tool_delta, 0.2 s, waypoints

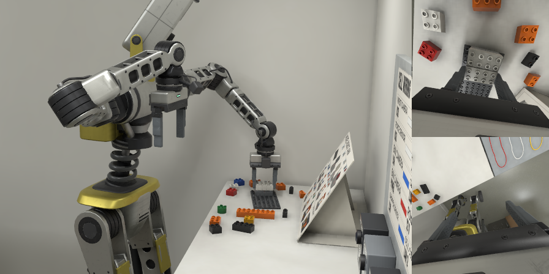R -86 317 1450, 0 100 0, -40 0 -91, 110. L 225 641 2121, 0 100 1, 100 0 -1, 63. Base. Camera 687, 0 21 98, 100 -1 0

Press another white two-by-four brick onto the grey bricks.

R501499501500500500500 L500500510500500501489 B499500500
